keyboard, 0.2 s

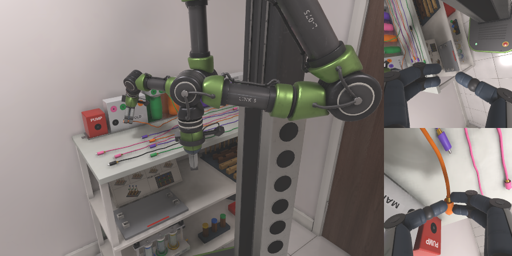R -333 499 1235, -25 96 -8, 17 -4 -98, 4, tips 0 -9 126, 12 11 131, -12 13 132. L -14 383 697, -2 77 64, 7 64 -77, 21, tips 0 20 130, 12 -18 131, -12 -18 131. Base. Camera 591, -1 40 92, 100 4 0

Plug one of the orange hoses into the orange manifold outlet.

R> d15 r14 w6 e7 x4 L> x1
